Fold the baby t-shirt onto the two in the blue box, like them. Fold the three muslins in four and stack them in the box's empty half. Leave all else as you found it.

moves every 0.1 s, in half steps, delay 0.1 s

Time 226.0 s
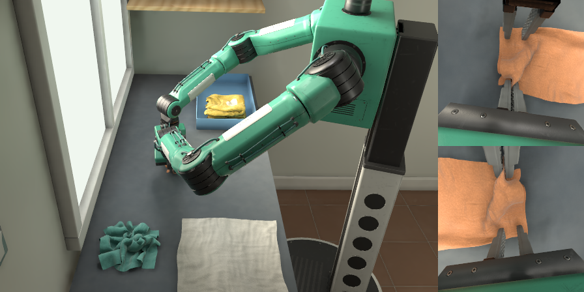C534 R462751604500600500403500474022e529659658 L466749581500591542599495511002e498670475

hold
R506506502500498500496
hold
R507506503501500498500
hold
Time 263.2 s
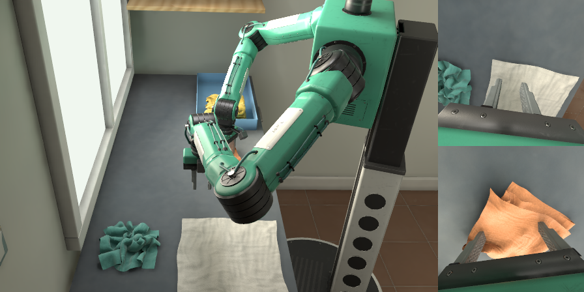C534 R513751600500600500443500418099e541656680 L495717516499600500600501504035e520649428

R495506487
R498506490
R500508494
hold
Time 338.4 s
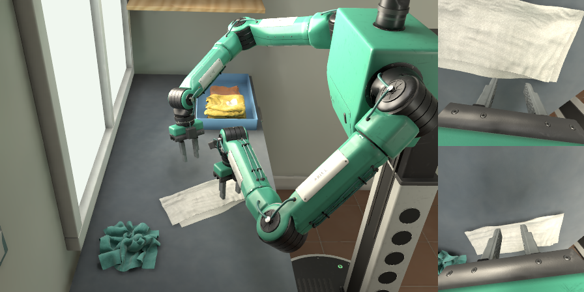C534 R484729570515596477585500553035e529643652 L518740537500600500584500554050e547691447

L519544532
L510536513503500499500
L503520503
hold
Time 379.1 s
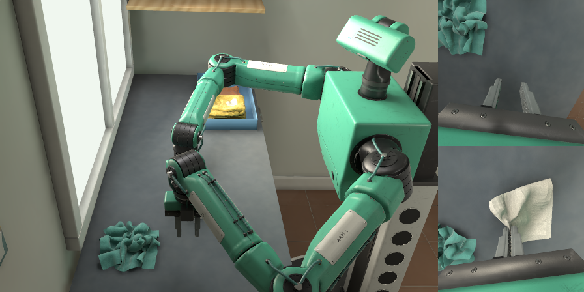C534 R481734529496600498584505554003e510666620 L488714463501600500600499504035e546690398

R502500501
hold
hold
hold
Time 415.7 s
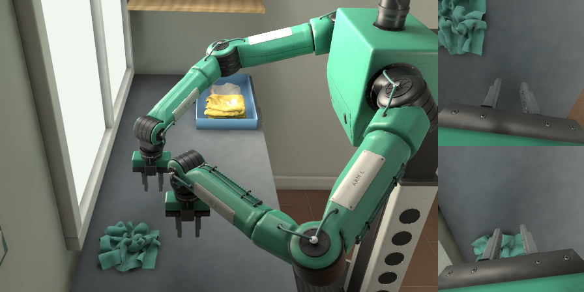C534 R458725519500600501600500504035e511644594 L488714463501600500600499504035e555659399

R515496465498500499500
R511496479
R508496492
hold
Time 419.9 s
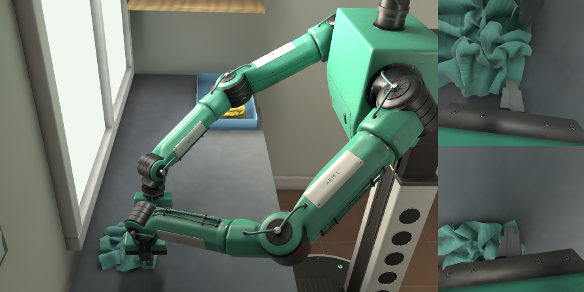C534 R460750498501597476600500504000e520662576 L459750470499597524600500504000e544674423

hold
R504502502 L503502503
hold
R507504505 L507502503
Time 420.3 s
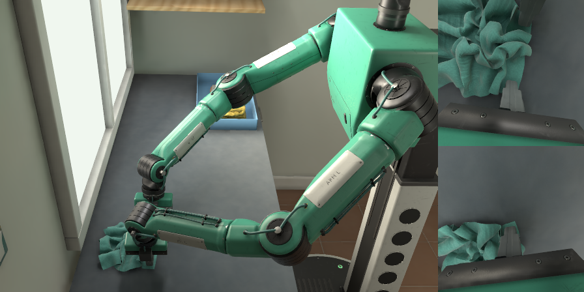C534 R460750498501597476600500504000e520662575 L459750470499597524600500504000e544674423

R515504511 L515502500
R526504522 L527502498
R535506530 L536504498
R542506535 L545504497
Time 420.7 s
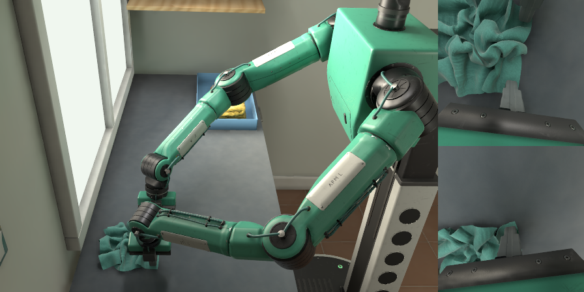C534 R463750501500597476600501504000e519662580 L463750470499597524600500504000e546675421

R547508539 L550504495
R550510542 L555504493
R553510544 L557504493
R554512546 L557506493
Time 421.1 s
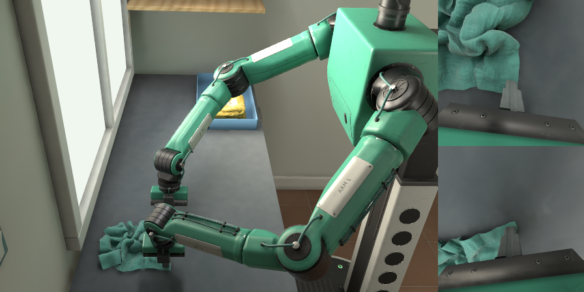C534 R472750508500597475600501504000e518662594 L473750469498597524600501504000e553676414

R554512546 L557506493
R554514546 L560506492
R556514547 L559506494501500498500
R556514547 L557506493
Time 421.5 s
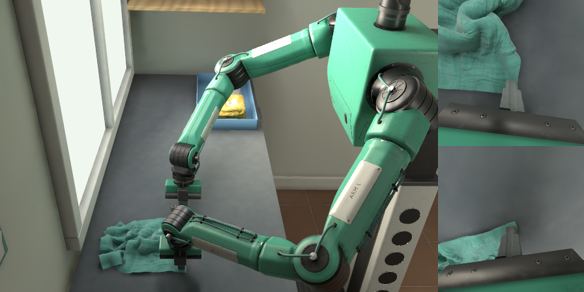C534 R482750516499597475600502504000e518662607 L484750467498597524600501504000e561676407

R554516546 L557506493
R551516543 L552506494
R547516539 L547506496
R535516530 L536506496
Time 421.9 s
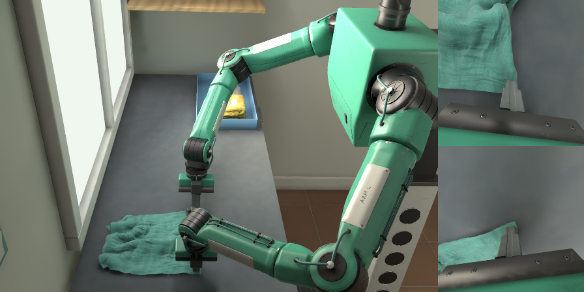C534 R492750524499597475600502504000e521662619 L494750466498597524600501504000e568675401

R522516520
hold
hold
hold
R513514510 L511504500
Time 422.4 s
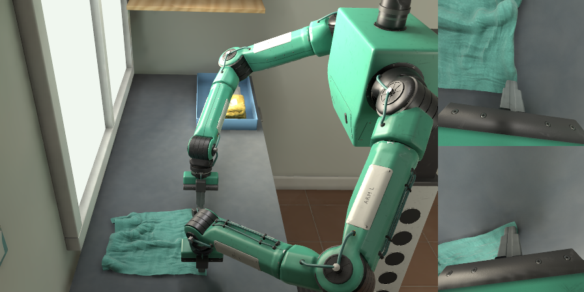C534 R494750526500597475600502504000e522661622 L497750466498597524600501504000e571675399

R521510511 L519504501
R531508513 L529502503
R542508513 L539502505
R549508512 L544502508
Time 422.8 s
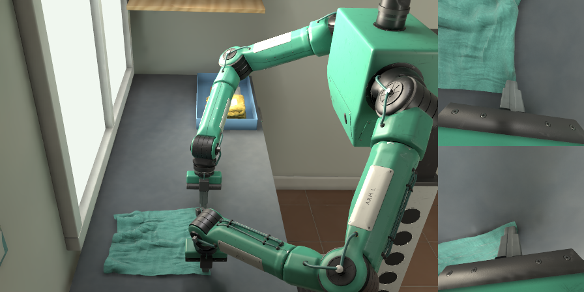C534 R498750528500597475600501504000e522661624 L500750466498597524600501504000e572675398

R556506512 L551500508
R561506515 L557500509
R563506515 L559500509
R563506515 L560500508
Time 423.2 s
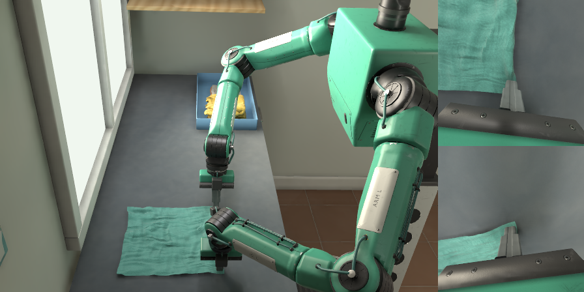C534 R508750530500597475600501504000e524662628 L511750468499597524600501504000e578674395

R563506515 L559500509
R563506515 L559500509
R563506515 L560500512
R566506514 L559500509
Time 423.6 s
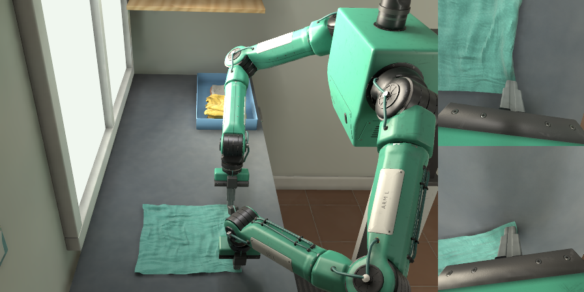C534 R520750533500597475600501504000e527664633 L523750469499597524600501504000e584672391

R566506514 L559500509
R563506515 L557500509
R559506514 L553500509
R553506513 L548500509
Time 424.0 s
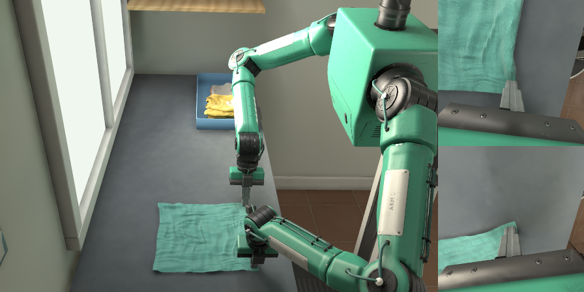C534 R533750535500597475600501504000e531667637 L536750471499597524600500504000e590671388

R546506510 L543500507
R539506510 L534500506
R529506508 L524502506
R519506506 L514502504
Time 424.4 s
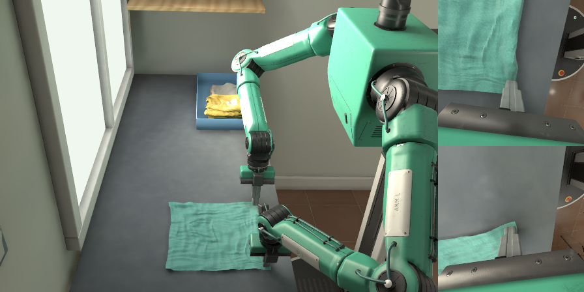C534 R541750537500597475600501504000e534669639 L544750473499597524600500504000e594670387

hold
hold
hold
R505488504505500498500 L502486501496500498500
R502470505510500496500 L499468497492500499500
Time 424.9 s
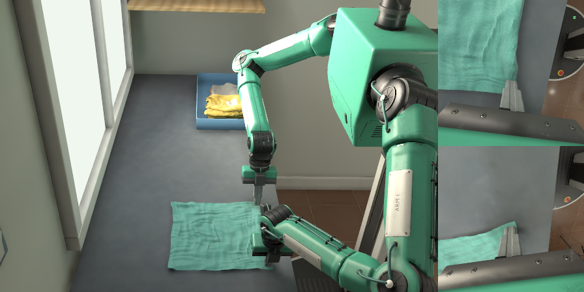C534 R542750537500597475600501504000e535670640 L544750473499597524600500504000e595670386

R488454502513500499500 L484452496487498499500
R475450498517500501535 L474450494486498498535
R462454497515500500500 L462454493485500500500
R452462495513500499500 L451462493485502500500
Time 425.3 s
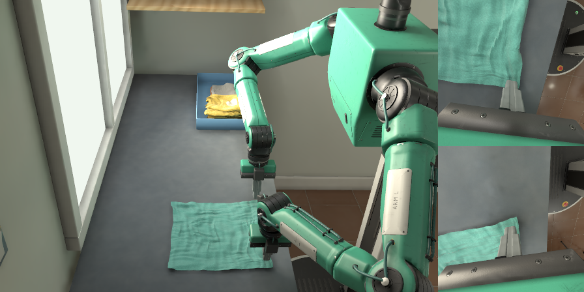C534 R539742538501599485600500504005e530666636 L542742472500599516600500505000e591669387

R448472496513500501500 L446472495487500499500
R444480494511500500500 L441480495489500500500
R441488497509500499500 L441488497491500501500
R438494498508500501500e480476476 L439492496491500501500
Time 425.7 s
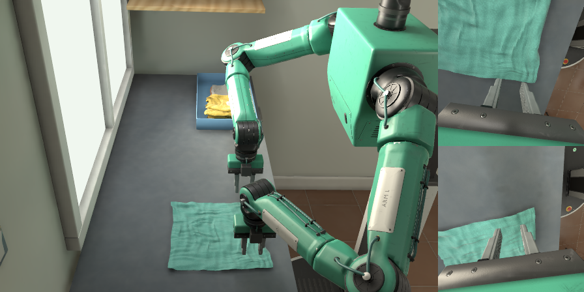C534 R528736536501600494600499504035e524660630 L530736470500600506600500504035e582670391

R438496498506500502500 L439496496492500499500
R442498500504500502500 L442498498494500500500
R452498500504500502500 L452498500
R466498499 L468498500
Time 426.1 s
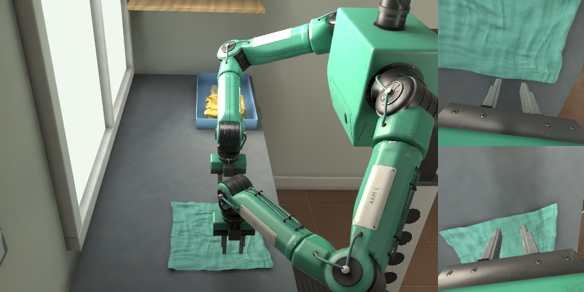C534 R514735536501600499600499504035e520656626 L516735469501600501600499504035e574672396

R485498500 L485498500
L497498501
hold
hold
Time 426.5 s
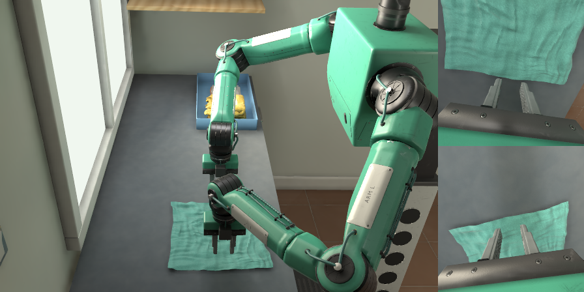C534 R509735535501600500600499504035e519655625 L512735469501600501600499504035e571673397

hold
hold
R502500501
hold
R502500501
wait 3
R498508499 L500510500
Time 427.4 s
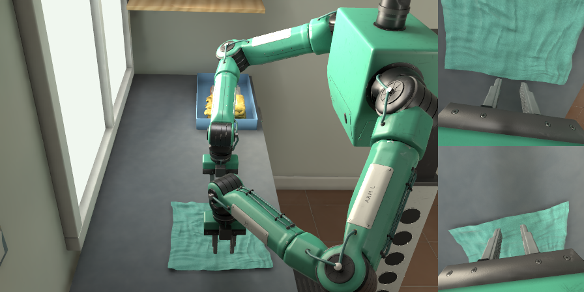C534 R509735535500600500600500504035e519655624 L512735469500600501600500504035e571673397

R497520497 L500522500
R495530496500498500500 L499532502497500501500
R495536496 L499538502
R497540497 L499542502
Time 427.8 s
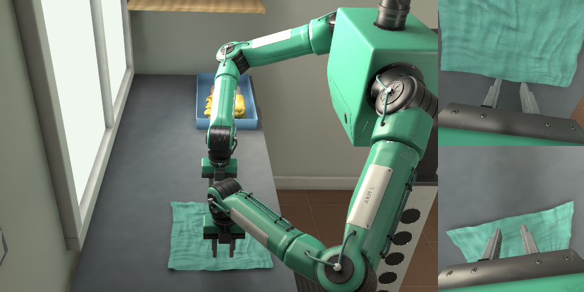C534 R509739534501600501600499504035e520657623 L511739469500600500600500504035e571674398

R501538498 L502540501
R502532501 L502532501
R502522501 L502522501
R502512501 L501510503
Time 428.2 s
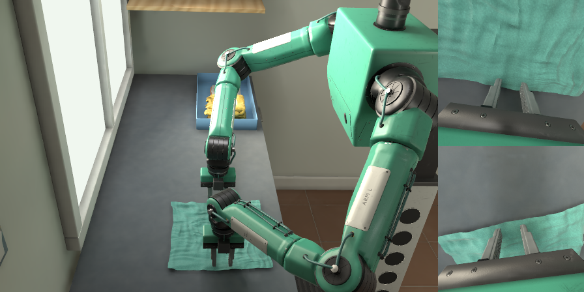C534 R508748534501600500600499505035e521661620 L511748468500600499600500504035e572677400

hold
hold
hold
L502500501
R501502503 L502502501
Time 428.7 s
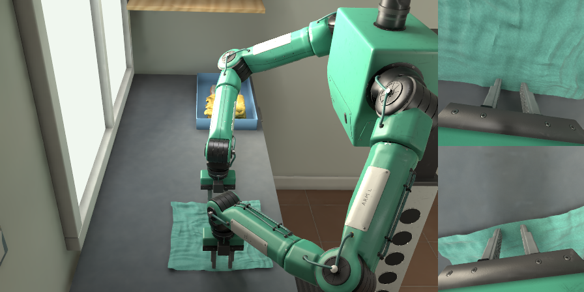C534 R508749534501600500600499505035e521662620 L511749469500600499600500504035e572678401

R501504503 L502504501
R502506501 L501504503
R502506501 L501504503
R502506501 L502504501
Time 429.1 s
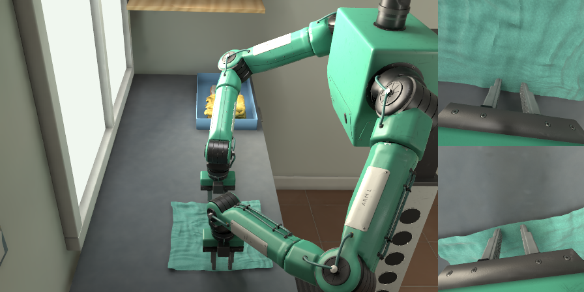C534 R508751534501600500600499505035e522663620 L511751469500600499600500504035e572678401

R501506503 L502506501
hold
hold
L502504501
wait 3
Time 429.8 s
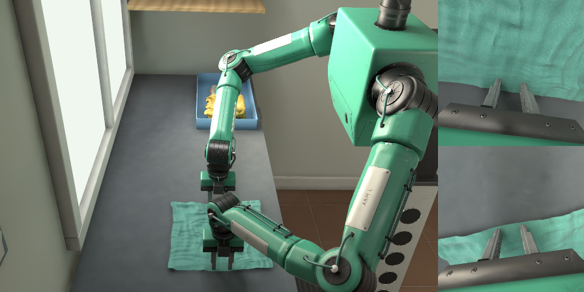C534 R508751534500600500600500505035e522663620 L511751469500600499600500504035e572678401

R501504503
hold
hold
R501504503500500500500
L502506501500502500500
hold
R501506503 L502504501500500500500
hold
hold
L502506501
hold
R501506503500500500500
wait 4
R501504503500500500495 L502504501500500500495
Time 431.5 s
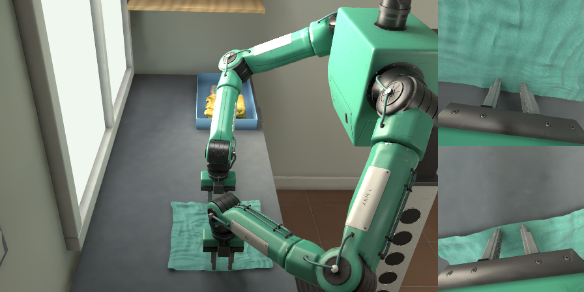C534 R508751534500600500600500505035e522663620 L511751469499600499600501504035e572678401

hold
R501506503 L502506501
hold
R501506503500500500495 L502504501500500500495
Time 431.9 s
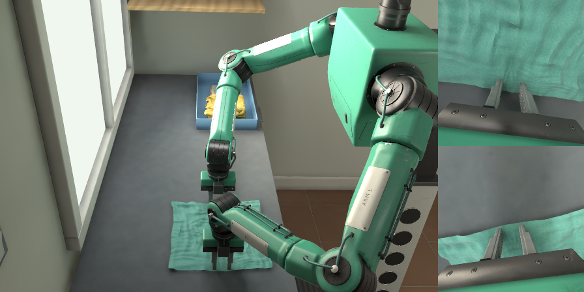C534 R508751534500600500600500505030e522663620 L511751469499600500600501504031e572678401

hold
L502506501
hold
R502506501500500500495 L502506501500500500495
hold
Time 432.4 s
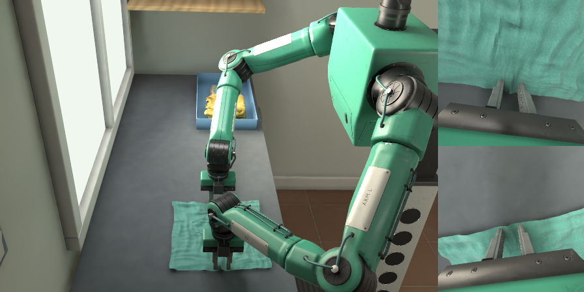C534 R508751534500600500600500505022e522663620 L511751469499600500600501504022e572678401

hold
L502504501
R503506503500500500495 L502504501500500500495
L502506501
hold
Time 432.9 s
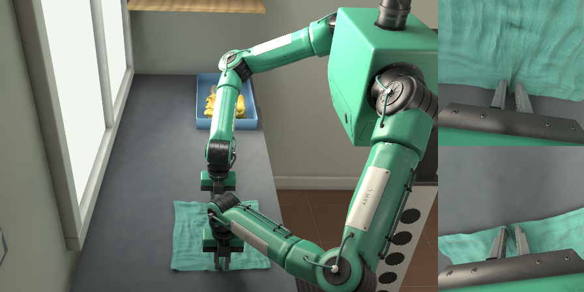C534 R508751534499600500600501505017e522663620 L511751469499600500600501504017e572678401

hold
R501506503500502500496 L502504501500500500495
hold
R501506503500500500500 L502506501
hold
R501506503500500500496 L502506501500500500496
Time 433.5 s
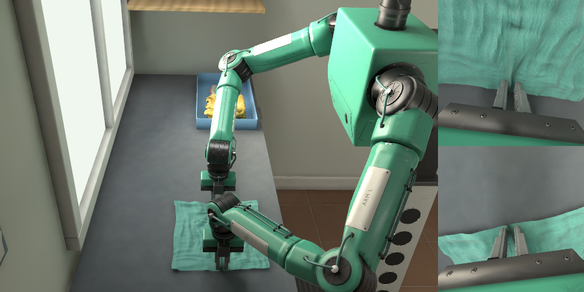C534 R508751533499600500600501504014e522663620 L511751469499600500600501504013e572678401

hold
R501506503500500500497
hold
L502504501500500500497
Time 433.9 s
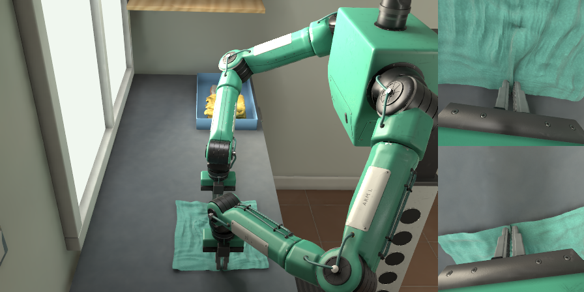C534 R508751533499600500600501505005e522663620 L511751469499600500600501504009e572678401

hold
L504506500500500500505
hold
R501504503500500500495 L504506502500500500495
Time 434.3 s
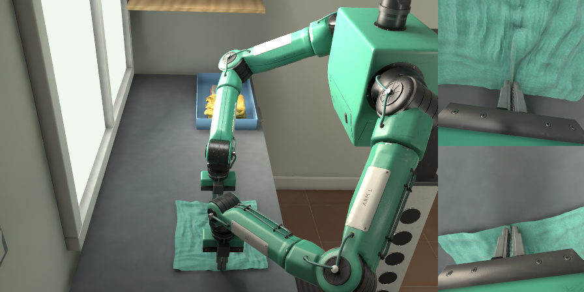C534 R508751534499600500600501505005e522663620 L511751469499600500600501504005e573678401

R501506503
hold
hold
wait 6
R502486505500502500500 L503486499499500497500
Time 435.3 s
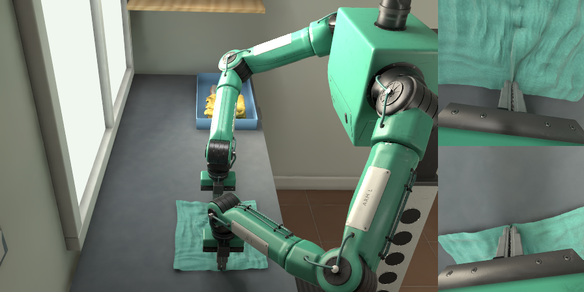C534 R508751534499600500600501505002e522663620 L511751469499600500600501504002e573678401

R504464506 L502466496
R502442505 L498444495501500498500
R504432506501500498500 L502432494
R502428505 L504428495
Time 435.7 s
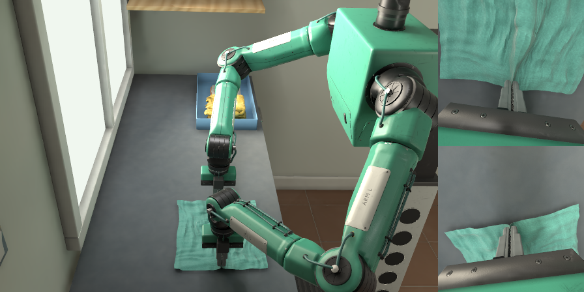C534 R508744534499600500600501504002e521660622 L511744468500600500600500504002e572676399

R503428503 L501428498
R501428503 L498428499
R501428503 L499428502
R501428503 L501428503
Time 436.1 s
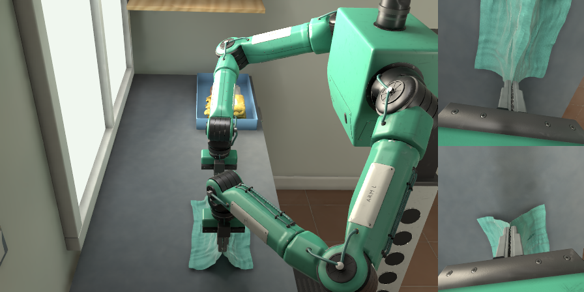C534 R508729535500600500600500504002e518652625 L511729467500600500600500504002e571671396

R504430502500502500500 L502430501
R514434502499508502500 L495434502499508502500
R529444503501516503500 L489442506499516502500
R543458505501524503500 L483458510501526503500
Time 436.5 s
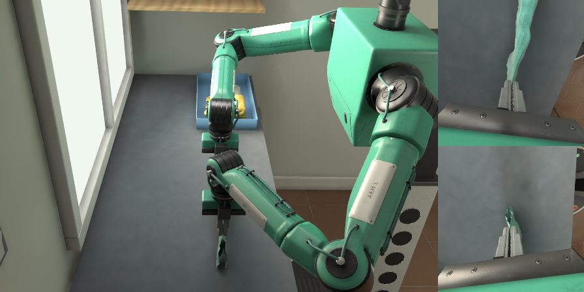C534 R509714535500600500600500501002e517645627 L510714467500600500600500502002e568666395

R552472504500532504500 L479472513500532504500
R557484504500534504500 L479482515500534504500
R558490502501534503500 L477490519500534504500
R555494499501534503500 L477494523501534503500
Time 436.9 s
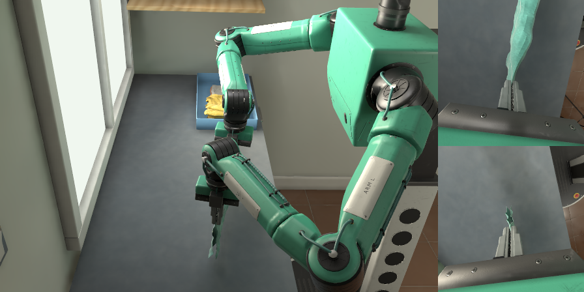C534 R519707536497600501598503480002e517645628 L506707469497600500598503480002e563663396

R554496496501534503500e499514482 L479496524501534503500
R552498494501534503500e497514475 L480496528503534503500
R553498492502534501500 L481498531503534503500
R552498489502536501500 L482498532501534503500
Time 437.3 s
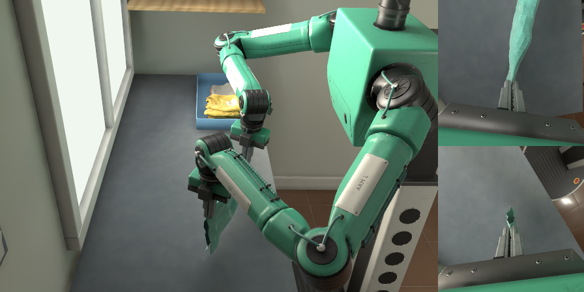C534 R531706535495600502589506455002e517648625 L501706475496600503589505455002e558663399

R550498488501536503500 L484498532501534503500
R549500486501534503500 L486500533501534503500
R547502485502534501500 L487500536501534503500
R545504480502534501500 L489504537502534501500
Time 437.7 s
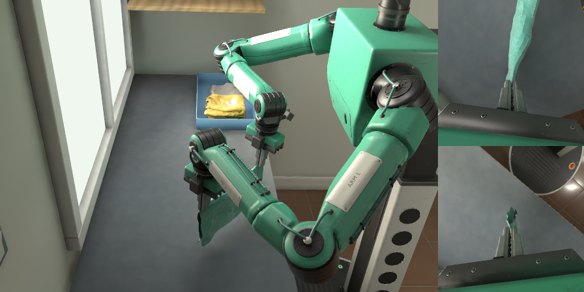C534 R541706532494600505575507434002e517654618 L497706481495600505575507434002e553663404

R542506478502532501500e497514455 L491506537502534501500
R534508482502526501500e493498460 L495506533502528501500
R523506486502520501500e493492471 L496504524502520501500
R514502493500512500500 L499502513
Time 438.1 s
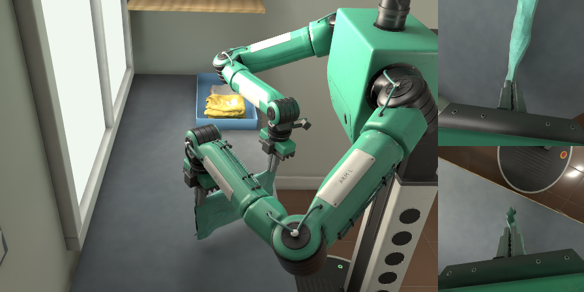C534 R550708528495600507557509418002e517658609 L494708489496600507557508418002e548664409

hold
L503498503
hold
hold
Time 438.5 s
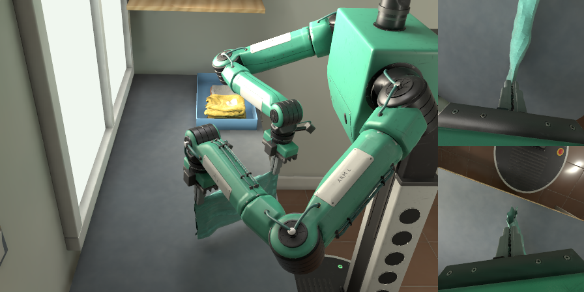C534 R551708526496600507553509416002e516657607 L494708490496600507553508416002e547664410

hold
hold
hold
hold
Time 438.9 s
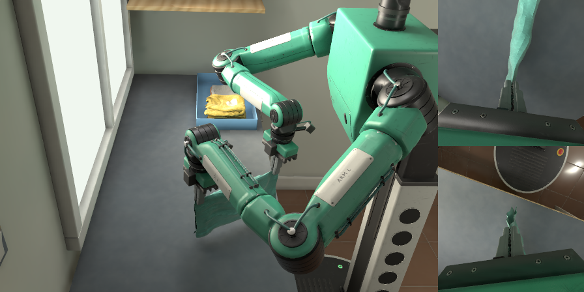C534 R551708526496600507553509416002e516657607 L494708490496600507554508416002e547664410

hold
hold
hold
hold
